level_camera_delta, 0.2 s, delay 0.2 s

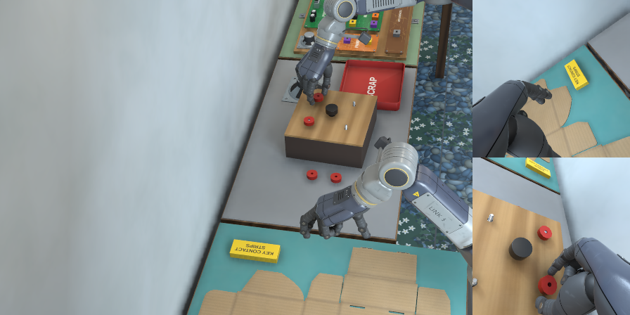R 98 1190 1517, 0 100 1, -69 1 -72, 20, tips 16 22 125, 15 71 126, 6 43 72, -10 41 62, -21 39 55. L 92 1124 983, 0 100 0, 99 0 -17, 96, tips 15 12 123, 23 -106 124, 6 -106 125, -10 -40 66, -21 -39 60. Base. Camera 1288, -7 67 74, 100 10 0

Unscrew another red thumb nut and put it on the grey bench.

R500500500500572501501t499499500i500500500m500500503r500500504l500499503 L500500500500500500500t500500500i500500500m500500500r500500500l500500500 B500500500
